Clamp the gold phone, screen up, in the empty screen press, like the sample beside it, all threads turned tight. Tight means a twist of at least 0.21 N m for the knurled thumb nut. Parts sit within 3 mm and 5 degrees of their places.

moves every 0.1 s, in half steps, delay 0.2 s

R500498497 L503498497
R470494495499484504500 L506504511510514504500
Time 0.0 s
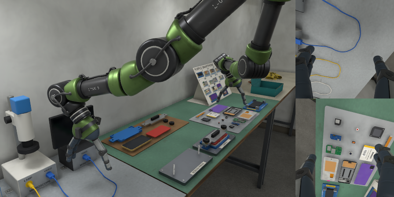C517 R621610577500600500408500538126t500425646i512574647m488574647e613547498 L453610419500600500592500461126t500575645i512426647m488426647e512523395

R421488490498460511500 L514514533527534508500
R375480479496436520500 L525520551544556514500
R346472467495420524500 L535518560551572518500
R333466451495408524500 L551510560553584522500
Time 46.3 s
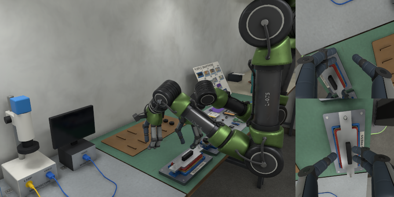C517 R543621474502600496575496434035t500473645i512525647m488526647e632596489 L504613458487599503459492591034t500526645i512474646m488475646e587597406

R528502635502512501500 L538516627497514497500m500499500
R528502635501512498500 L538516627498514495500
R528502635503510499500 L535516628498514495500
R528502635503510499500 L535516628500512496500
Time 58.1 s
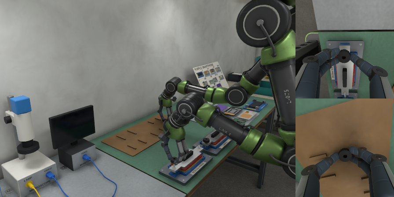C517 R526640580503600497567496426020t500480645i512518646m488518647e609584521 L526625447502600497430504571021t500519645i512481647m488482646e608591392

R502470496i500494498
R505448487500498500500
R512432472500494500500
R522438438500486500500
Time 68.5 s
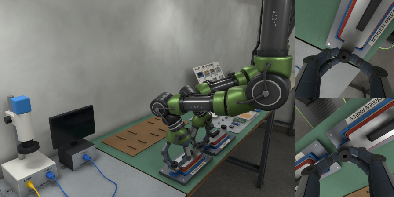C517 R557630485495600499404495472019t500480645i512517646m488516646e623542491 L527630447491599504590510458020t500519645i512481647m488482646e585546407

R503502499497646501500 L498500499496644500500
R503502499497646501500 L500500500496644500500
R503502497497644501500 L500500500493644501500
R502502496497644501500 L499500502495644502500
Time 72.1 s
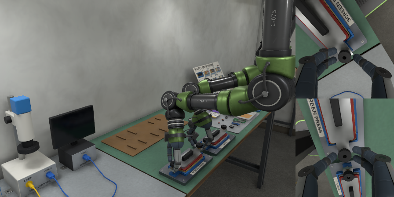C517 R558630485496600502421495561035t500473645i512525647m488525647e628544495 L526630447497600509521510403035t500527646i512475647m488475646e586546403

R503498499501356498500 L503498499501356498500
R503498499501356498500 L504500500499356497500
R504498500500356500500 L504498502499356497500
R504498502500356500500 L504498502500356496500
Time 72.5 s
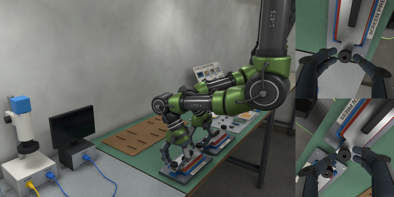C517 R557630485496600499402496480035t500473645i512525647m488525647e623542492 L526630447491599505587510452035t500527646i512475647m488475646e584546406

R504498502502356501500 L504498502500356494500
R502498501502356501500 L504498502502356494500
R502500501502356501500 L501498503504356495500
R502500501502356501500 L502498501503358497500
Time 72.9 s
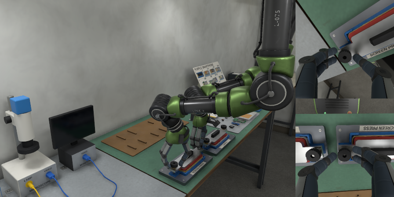C517 R557630485498600496451495413035t500473645i512525647m488525647e628544490 L526630447493600497593508535035t500527646i512475647m488475646e587546406

R502498501502356501500 L500498500503358497500
R502498501502356501500 L501498498504356500500
R503498499501358503500 L503498499504356502500
R503498499499360502500 L503498499502358501500
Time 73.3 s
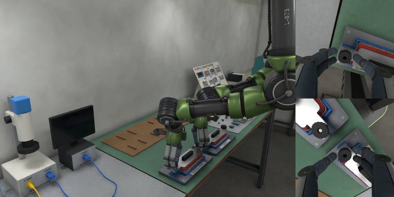C517 R557630485503600496534495406035t500473645i512525647m488525647e640546491 L526630447499600494535506593035t500527646i512475647m488475646e595545404

R503498499498374504500 L502498501501374503500
R499498502498390504500 L500498500501390503500
R499500502500404504500 L500500500501404503500
R497498501500430504500 L499498502503430503500
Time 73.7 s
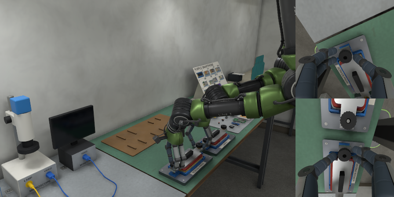C517 R557630485505600498591495460035t500473645i512525647m488525647e650547494 L526630447503600495456506590035t500527646i512475647m488475646e604542399

R500500500501460503500
hold
L502500501500496500500
hold
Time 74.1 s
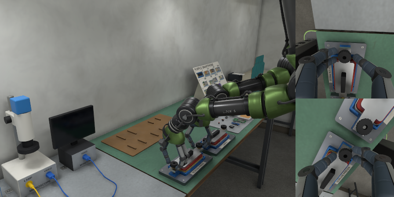C517 R557630485503600500600497497035t500473645i512525647m488525647e654546495 L526630447503600498426504568035t500527646i512475647m488475646e605541394

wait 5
R503498499
hold
hold
R503500499
hold
hold
Rt500505500i500495500m500494500 Lt500494500i500506500m500505500
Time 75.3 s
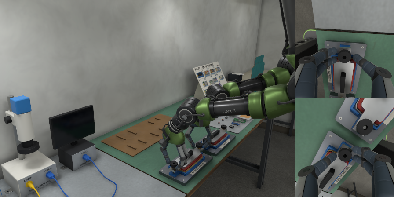C517 R557630485504600500600496497035t500473645i512525647m488525647e654546495 L526630447504600498426504567035t500527646i512475647m488475646e605541394

hold
Rt500505500i500495500m500494500 Lt500494500i500506500
Rt500505500i500495500m500494500 Lt500494499i500506499m500505500
Rt500501500i500495500m500494500 Lt500494499i500506499m500505500
Rt500499500i500495500m500494500 Lt500499500i500501500m500505500
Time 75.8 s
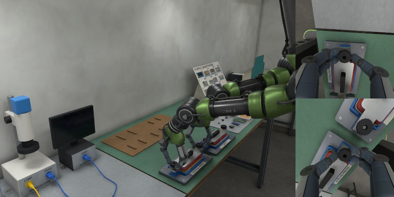C517 R557630485504600500600497497026t500478646i512521647m488520647e654546495 L526630447504600498426504567025t500522646i512480647m488479646e605541394

Rt500503499i500499499m500498499 Lt500498500i500502500m500501500
Rt500508498i500497499m500496498 Lt500494498i500505498m500503499
Rt500512496i500494498m500494497 Lt500489496i500508497m500506498
Rt500513496i500492498m500492497 Lt500487495i500509497m500507497
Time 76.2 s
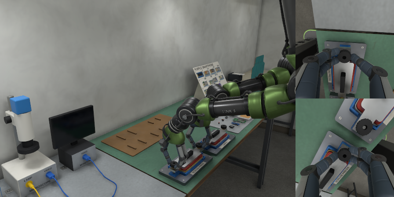C517 R557630485504600500600496497023t500478646i512518647m488516647e654546495 L526630447504600498426504567022t500521646i512481647m488482647e605541394

R502498501500508500500i500491497 L503498499500508500500t500488496m500507497
R502498501500534500500 L503498497500534500500i500509497m500508497
R504498502500562500500m500491497 L503498497500562500500
R504500502500582500500 L503498499500582500500m500507498
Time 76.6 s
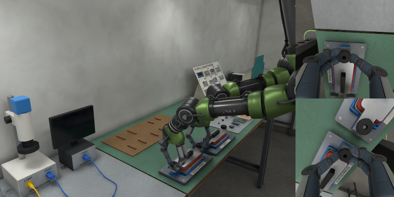C517 R557630485504600500600496495020t500480645i512518647m488516647e654546495 L526630447504600497428504569020t500519645i512482647m488483646e605541394

R504500502500604500500 L504498500500604500500
R504500502500624500500 L504498500500624500500
R504500502503638499500 L504498500500640500500
R504500502503644499500 L504498500500646500500
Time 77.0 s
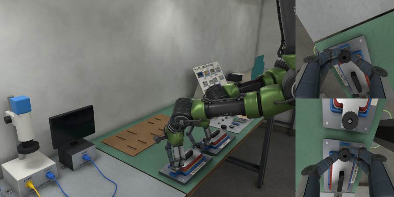C517 R557630485504600497585495447020t500480645i512518646m488516647e651547495 L526630447502600495469505595019t500520646i512483646m488483646e604542398

R504500502503646499500 L505498498500648500500
R504498500503646499500 L503498497498648499500
R504498500501644498500 L503498497497646501500
R504498500501644498500 L503498497497646503500
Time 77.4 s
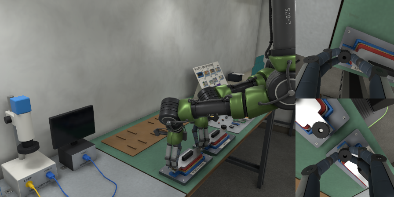C517 R557630485501600496516496401020t500480645i512518646m488516647e641546492 L526630447496600495551506586019t500520645i512483646m488483646e596545403

R505500498501644498500 L503498497497646503500
R505500498501646498500 L503498497497646503500
R505498498501644498500 L502498496498646504500
R505498498501644498500 L502498496499646502500
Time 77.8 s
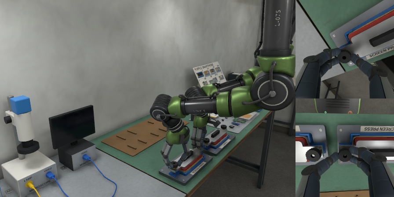C517 R557630485497600497436495424020t500480645i512518646m488516647e629544490 L527630447491600499598509517019t500519645i512483647m488483646e588546406

R503498497499644497500 L500498496499646502500
R503500497498646499500 L499498497497646501500
R503500497498646499500 L499498497496646500500
R502498496500646500500 L498498499496646500500
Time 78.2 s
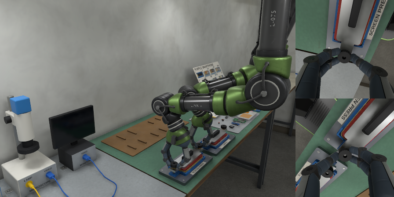C517 R558630485496600500401496488020t500480645i512518646m488516647e623542491 L527630447491599506583511445019t500519645i512483647m488483646e585546406

R502498496498644499500 L498498499494646500500
R501498498498644499500 L500498500493646501500t500490497i500508498
R501498498497644501500 L500498500495646502500t500491497i500507498m500506498
R501498498500646500500 L500498500495646502500t500490497
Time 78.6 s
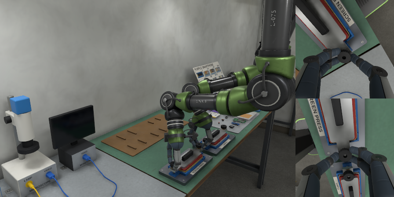C517 R558630485497600503434496575020t500480645i512518646m488517647e628544494 L526630447500600508501508400019t500519645i512483647m488483646e586546404

R501498498500646500500 L502498501497646503500t500489496i500509497m500507497
R500498500499646502500 L502500501498644504500i500508497
R500500500499642502500 L502498501500642504500i500509497
R502498501499640502500 L504498502500640504500
